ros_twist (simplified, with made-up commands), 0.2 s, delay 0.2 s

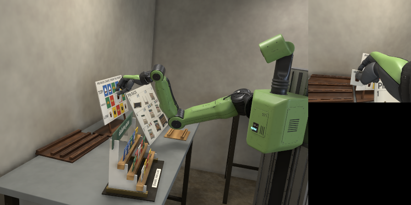R 585 -473 273, 49 -17 -86, 37 -85 38, 0, tips 21 49 120, 20 61 126, 5 35 76, -9 33 67. Base. Camera 983 780 552, -41 -88 -23, -91 41 7

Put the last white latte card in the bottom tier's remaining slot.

twist: {linear: {x: 0.000, y: -0.001, z: 0.002}, angular: {x: 0.00, y: 0.00, z: 0.00}}
gripper: {position: 0.000}
thumb: {thumb_x: 0.000, thumb_y: 0.000, thumb_z: 0.000}
index: {index_x: 0.000, index_y: 0.000, index_z: 0.000}
middle: {middle_x: 0.000, middle_y: 0.000, middle_z: 0.000}
ring: {ring_x: 0.000, ring_y: 0.000, ring_z: 0.000}
cmd_vel: {linear: {x: 0.000, y: 0.000}, angular: {z: 0.00}}
